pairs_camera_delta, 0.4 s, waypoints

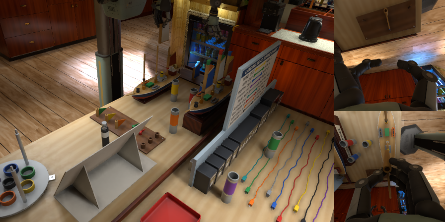R -29 -517 1515, -10 80 59, -80 -42 44, 0, tips 0 -13 145, 23 8 147, 0 5 145, -23 5 146. L 307 -539 1829, -8 82 57, -56 -51 66, 32, tips 0 26 129, 23 -103 129, 0 -24 131, -23 -103 129. Base. Camera 1726, 7 -82 -57

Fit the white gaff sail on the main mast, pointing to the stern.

R: position x=-12 y=+9 z=-8 rotation rx=+1.4 ry=+1.7 rz=+0.7 grip=+1 thumb thumb_x=+0 thumb_y=+6 thumb_z=-2 index index_x=+0 index_y=-6 index_z=-2 middle middle_x=+0 middle_y=-2 middle_z=-1 ring ring_x=+0 ring_y=-2 ring_z=+0 | L: position x=-1 y=+1 z=+0 rotation rx=+0.2 ry=+0.3 rz=-0.4 grip=-1 thumb thumb_x=+0 thumb_y=+0 thumb_z=+0 middle middle_x=+0 middle_y=+0 middle_z=+0 ring ring_x=+0 ring_y=+0 ring_z=+0 | base forward=+0 left=+0 turn_left=+0.0
